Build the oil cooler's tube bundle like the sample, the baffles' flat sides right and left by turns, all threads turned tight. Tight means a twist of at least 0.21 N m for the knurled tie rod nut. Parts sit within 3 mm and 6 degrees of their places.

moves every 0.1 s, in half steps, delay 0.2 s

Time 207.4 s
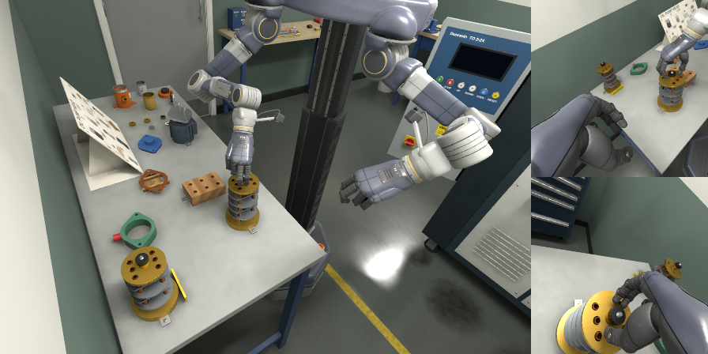C541 R497649421500600501503501400036t516520624i524572626m506572626r490540565l478540559e451617510 L563615373491594533597500525028t515475625i524432626m506431626r490460566l478461560e643591414

R500496500497458499500
R501496502497484499500
R500498504499496498500
hold
hold
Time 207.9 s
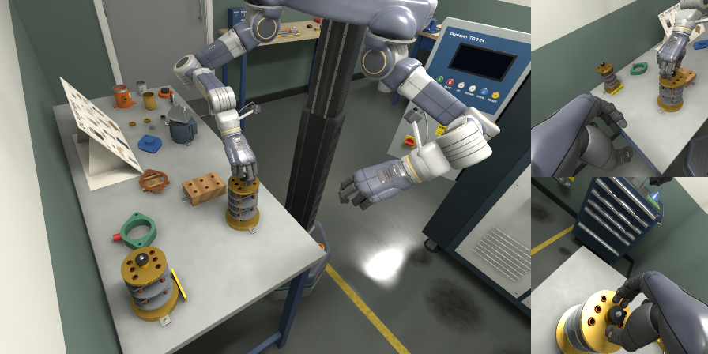C541 R496649421499600500556500417034t515522624i524571625m506572626r490540566l478539559e442606509 L563616373491594533597500525028t515475625i524432626m506431626r490460566l478461560e643591414

Rt500505500i500495500m500495500
hold
Rt500505500i500495500m500494500
Rt500505500i500495500m500494500
Rt500505500i500495500m500494500
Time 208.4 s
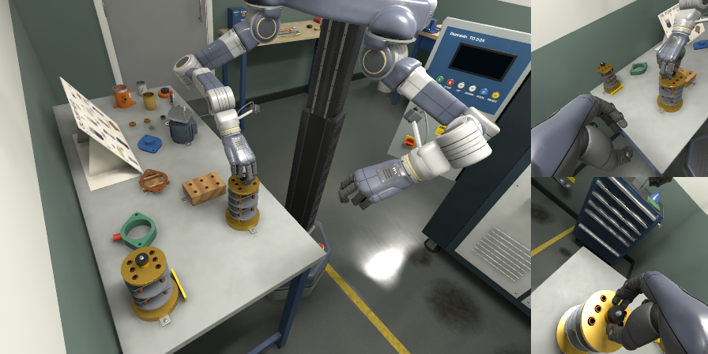C541 R496649421500600500556500417027t515526624i524567625m506568626r490540566l478539559e442606509 L563615373491594533597500525028t515475625i524432626m506431626r490460566l478461560e643591414

Rt500499500i500497500m500499500
Rt501513496i499494498m500493497r500500499l501500499
Rt503526491i498488496m500487494r500500497l501500497
Rt504535484i497484493m499483491
Rt504534485i497484494r500500497l500500497
R500498504500512500500t504534485i497483494m499482492r500500497
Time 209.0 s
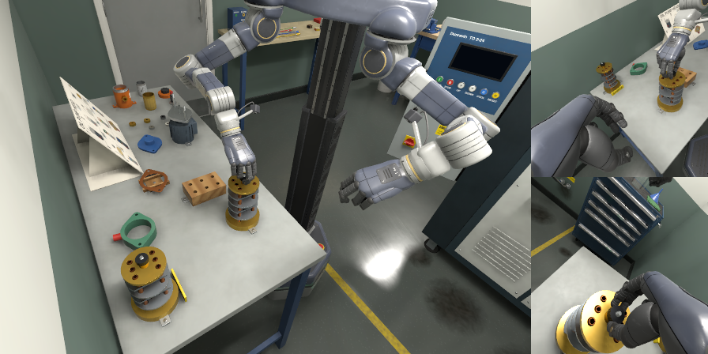C541 R496649421500600500556500417019t515529624i524563625m506564626r490540564l479539558e442606509 L563615373491594533597500525028t515475625i524432626m506431626r490460566l478461560e643591414

R502498504500534500500l500501498
R502498504500548500500t504533486r500500497l501501498
R501498502500554500500
R501498502500554500500t508533486r499501497l500501498e524530495
R498498501500554500500
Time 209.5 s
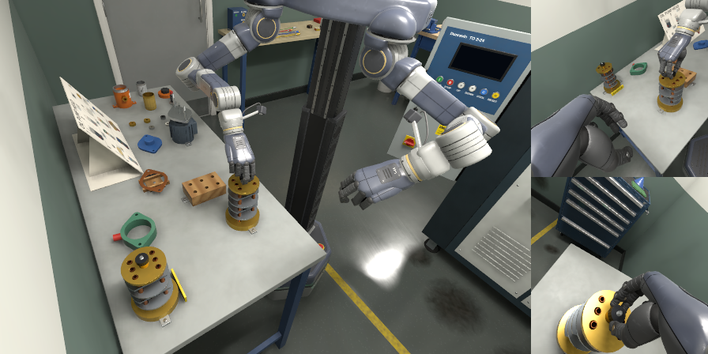C541 R496649422500600500538500407016t512531624i525562625m505563625r491540560l479540554e445609511 L563615373491594533597500524028t515475625i524432626m506431626r490460566l478461560e643591414

R498498501500556500500t514533485l500500498
R498498501501556502500t516533486m500481491r500501499l500501498
R496498502501556502500t519533486
R499498503500556500500t521533486r500501499
R504498503500554500500i496485494m501483492r500501499e534514460
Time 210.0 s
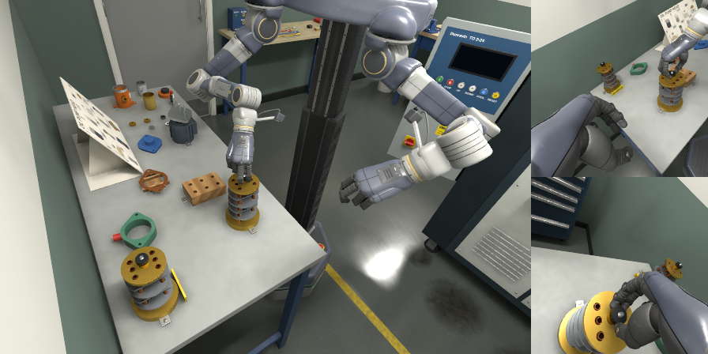C541 R497649421500600500488500401014t504532623i525559625m505564626r490541557l478541551e453619508 L563615373491594533597500525028t515475625i524432626m506431626r490460566l478461560e643591414

R507496501500554500500t522532485i495483492m501487493r500501499
R507496501500542500500
R508496503500520500500t525532485i494482492m500486493
R513496500500504500500t513529488i497485494m500489495
Rt512530487i497481494m500489496
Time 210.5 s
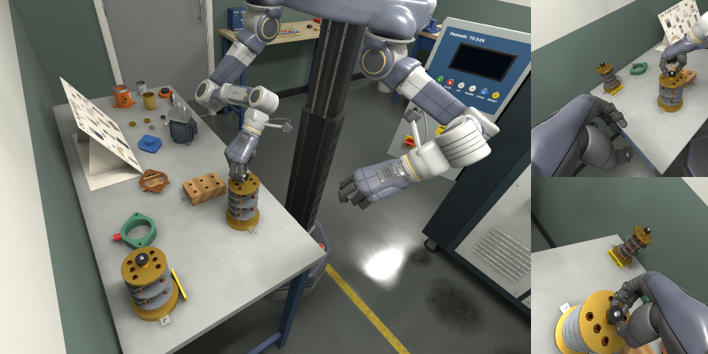C541 R495649421500600500443500418009t505535622i524561625m505558623r490543556l478542551e462623501 L562615373492594533597500524028t515475625i524432626m506431626r490460566l478461560e643591414

hold
R514496497500498500500t514524490i497483494m501493497r500500501l500499501
R513498498500500500500t512508498i498494497m501503500r500500503l500500503
R513498498t508490502i500505499m501514502r500498508l501498506
R513498498501496497500t507484503i500509500m501515502r500498505
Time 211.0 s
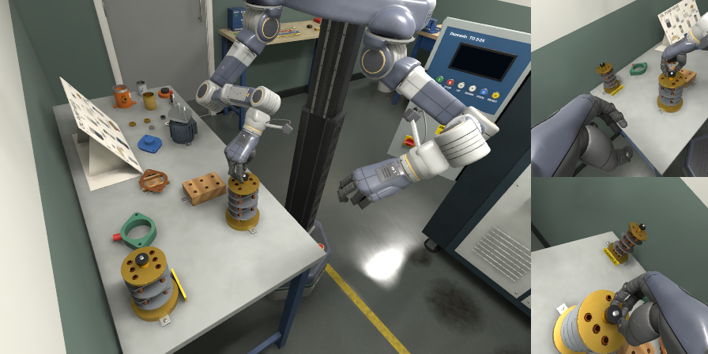C541 R495649422499600500440499420003t503539621i524562626m505553622r490543556l478542551e463623500 L562615373492594533597500524028t515475625i524432626m506431626r490460566l478461560e643591415

R510498497501470497500t509483503i500509500m501517502r500499502l500499503
R506500499500430500500t512487502m501508501r500500502l500500502e452478542
R499500503500402500500t506496501i499502500m500502501
R496500506500394500500t502501500i499500500l500500502
R496498506499396498500t499503500i500499500r500500502
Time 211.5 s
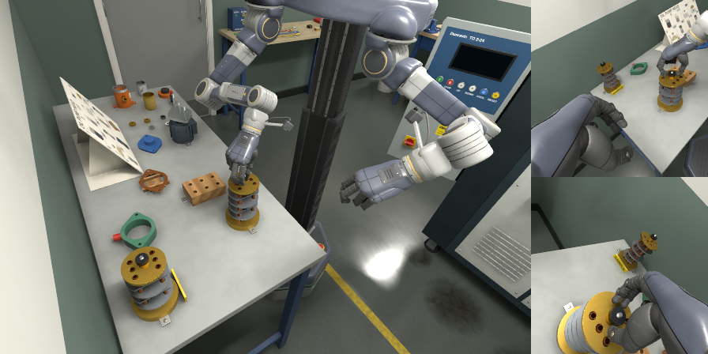C541 R497649421500600500461500408036t514521624i524572625m506573625r490541563l478540557e458621504 L564616373491594533597500525028t515475625i524432626m506431626r490460566l478461560e643591414

R500498504499400498500l500499501
R501498502499418498500
R501496502499452498500e475462490
R501496502499480498500
hold
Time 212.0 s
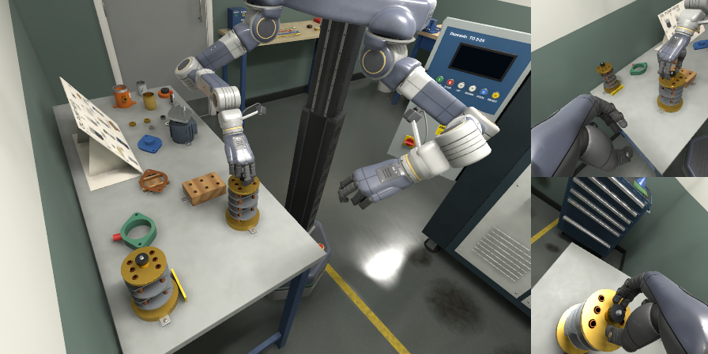C541 R496649422499600500549501413034t515522624i524571625m506571626r490541566l478539559e443607510 L563615373492594533597500525028t515475625i524432626m506431626r490460566l478461560e643591414

hold
Rt500502500i500498500m500497500
Rt500505500i500496500m500494500
Ri500496500
Rt500504500i500496500m500494500
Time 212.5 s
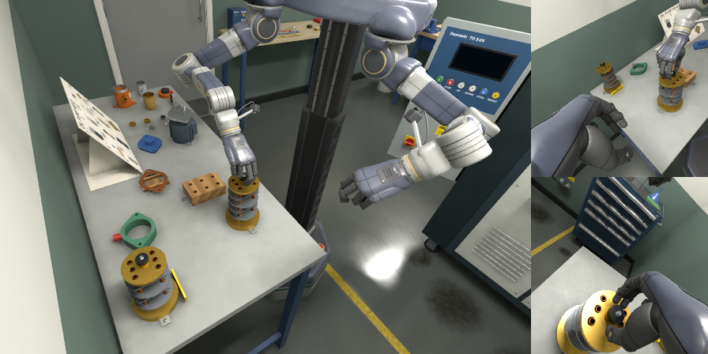C541 R496649421500600500556500417033t515523624i524571625m506571626r490541566l478539559e442605509 L563615373491594533597500525028t515475625i524432626m506431626r490460566l478461560e643591414

Rt500504500i500496500m500494500
Rt500504500i500496500m500499499
Rt500499500i500495500m500500499
Rt500505499i499499500m500495499
Rt501518494i498493497m500488496r500500498l501500499
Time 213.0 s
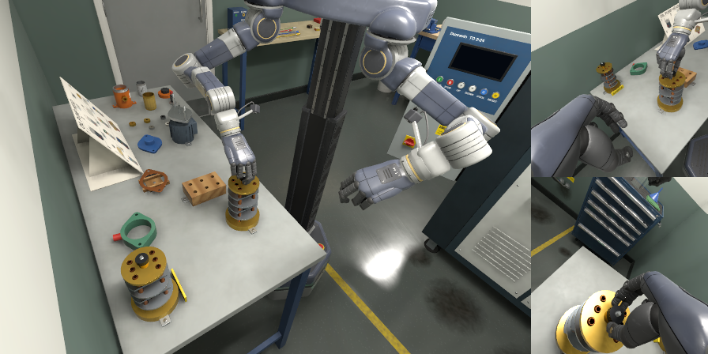C541 R496649421500600500556500417022t515528625i524565625m506564626r490541566l478539559e442605509 L563615373491594533597500525028t515475625i524432626m506431626r490460566l478461560e643591414

Rt502526491i498489496m499485494r500500497l501501497
hold
R500500504500518500500r500500497l501500498
R502500504500540500500r500500497l500500498
R502498504500550500500i498489496l500500498
R502498504500554500500t505526490i498488496m500486494r500500497l500500498
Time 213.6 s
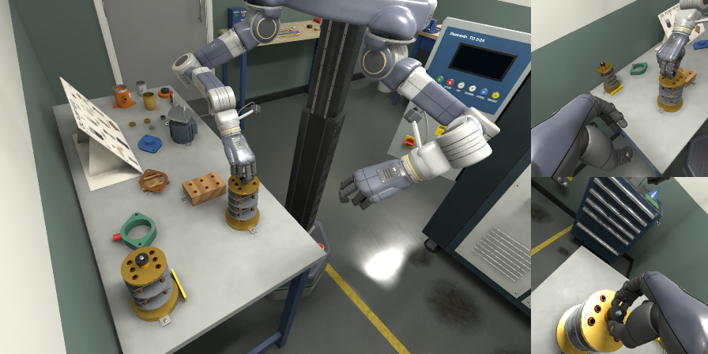C541 R496649421500600500552500414018t515530624i524564625m505563625r490541562l479540556e442605510 L563615373491594533597500525028t515475625i524432626m506431626r490460566l478461560e643591414

R499498503498554501500t508529489i497487496m500483493l500501498
R499498503498554501500t511532486i497486495m500481491r500501497l500501498
R499498503500556500500t513533486l500501498e532530479
R501498502500556500500t514532486
R503498501500554500500t517532486i497486495r499501499l500501499
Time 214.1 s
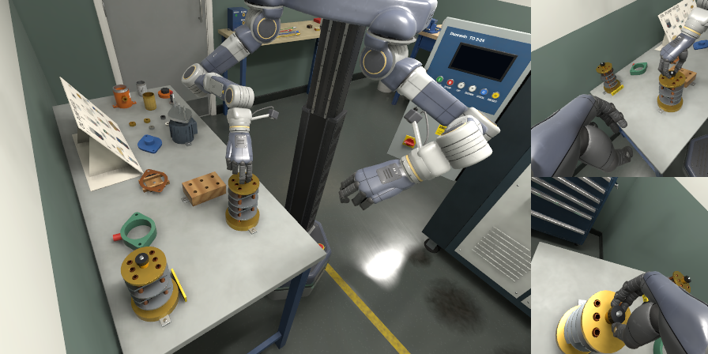C541 R497649421500600500505500400016t508531623i524562625m506563626r490541558l479541553e449615510 L563615373491594533597500525028t515475625i524432626m506431626r490460566l478461560e643591414

R504498503500554500500
R502498504500556500500t522533486i497488495m498480490r499501499e535514458
R502498504501554502500
R505498502500536500500t525532486i496486495r500501499
R512496501499514498500t524531485i497484494m498486493
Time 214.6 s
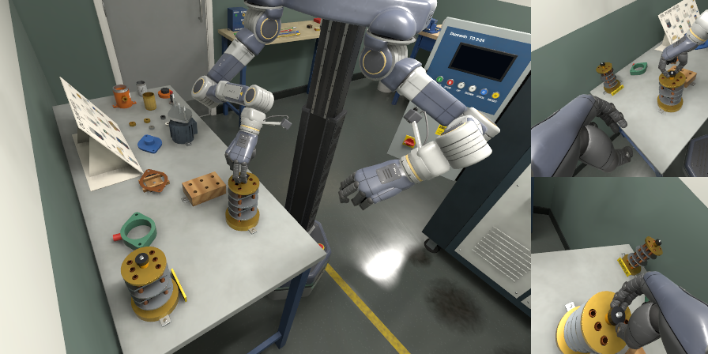C541 R496649421500600499456500410013t503533622i525560624m507562625r490542556l478542551e459621503 L563615373492594533597500524028t515475625i524432626m506431626r490460566l478461560e643591414

Rt513528488i497487495
hold
R514498497502498499500t512527489m498487494
R513498500502500499500t513520493i499490497m498492496r500500502l501499501
R513496500502504499500t511502500i500501499m499503499r500497503l501498503
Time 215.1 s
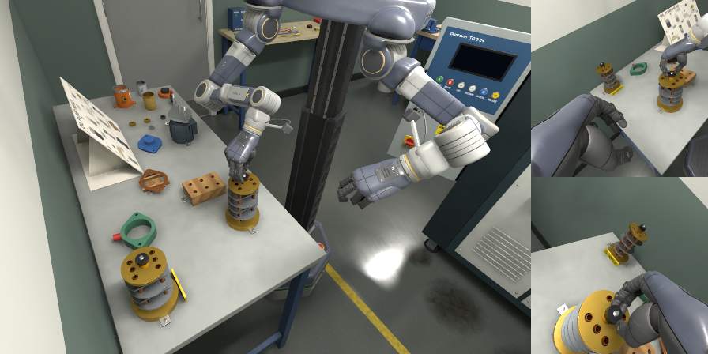C541 R495649422500600499441499419009t505536622i524562625m508558624r490543556l478542551e462623500 L562615373492594533597500524028t515475625i524432626m506431626r490460566l478461560e643591414

Rt508487502i500510500m500513501r500498505l500499505
Rt508484503i500511501m500514502r500499508l501498507
Rt510484503i500510501l500499505
R503498501500500500500t507492501i500504500m500504500r500500504
R497480504t504498500l500500501
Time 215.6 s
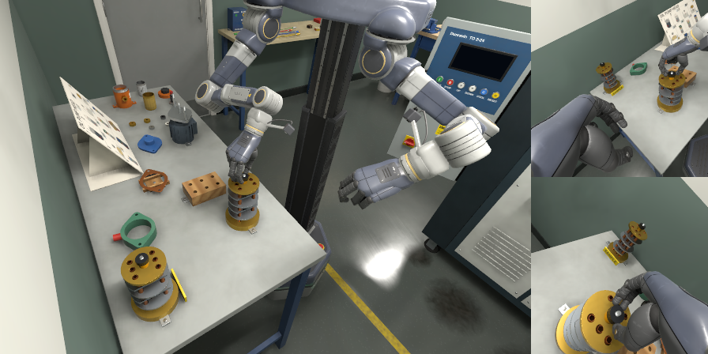C541 R497649421500600500439500421029t509526623i524570625m507570625r490540562l478540557e462623498 L563615373492594533597500525028t515475625i524432626m506431626r490460566l478461560e643591414

R490456507499498498500t502501500i500499500
R472442521498492496500
R452444538496484496500t500501500e463490550
R432454552494478492500e460496590
R419464561495476489500e469500616
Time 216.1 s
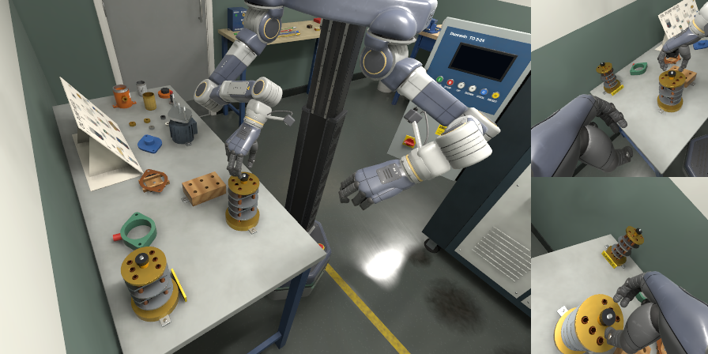C541 R495641422501600499441500419039t515520624i524574625m507574625r490540566l478539560e460621498 L563615373491594533597500525028t515475625i524432626m506431626r490460566l478461560e643591414

R414468566495474489500e485500624
R414470564495474489500e495494619
R413470562496474488500
R411470563496474488500
R413472562496474488500
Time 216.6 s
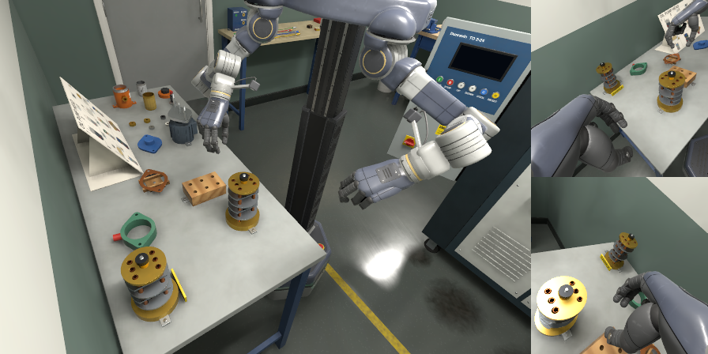C541 R474631438511599495461500408038t515520624i524573625m507574625r490540566l478539560e454620528 L563615373491594533597500525028t515475625i524432626m506431626r490460566l478461560e643591414

R415472563498474487500
R431474553499478489500
R448480540498484492500
R471488523500490496500e490484512
R491496509e492490506
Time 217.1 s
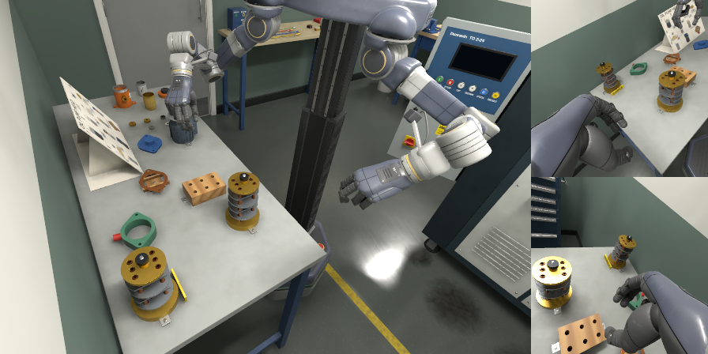C541 R451623454522597496483500401038t515520624i524573625m507574625r490540566l478539560e454615546 L563615373491594533597500525028t515475625i524432626m506431626r490460566l478461560e643591414

R501500502500500500500
hold
hold
hold
hold
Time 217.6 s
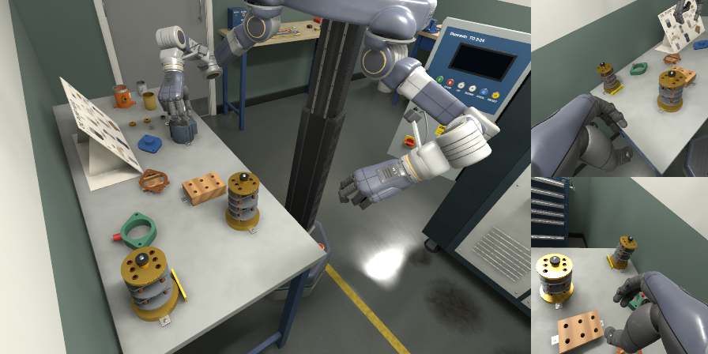C541 R448621456525597497487500401038t515520624i524573625m507574625r490540566l478539560e453613547 L563615373491594533597500525028t515475625i524432626m506431626r490460566l478461560e643591414

R501500502
hold
hold
hold
hold
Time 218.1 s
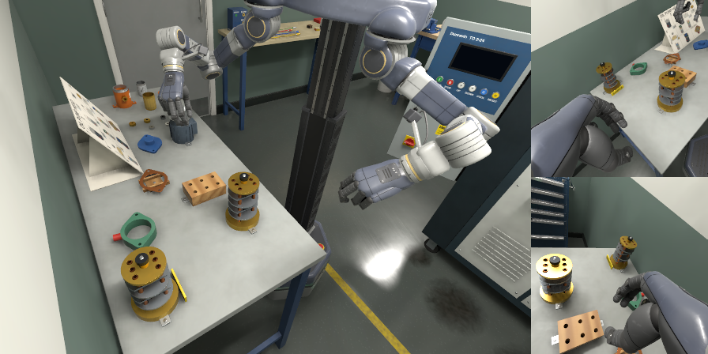C541 R448622456525597497487500401038t515520624i524573625m507574625r490540566l478539560e453614547 L563615373492594533597500525028t515475625i524432626m506431626r490460566l478461560e643591414

hold
hold
hold
hold
hold
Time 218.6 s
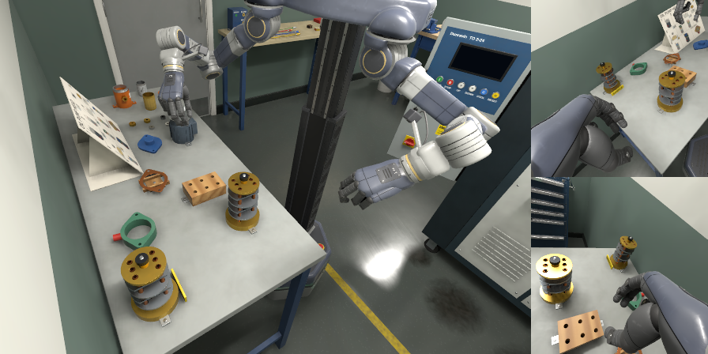C541 R448622456525597497487500401038t515520624i524573625m507574625r490540566l478539560e453614547 L563615373492594533597500525028t515475625i524432626m506431626r490460566l478461560e643591414

done
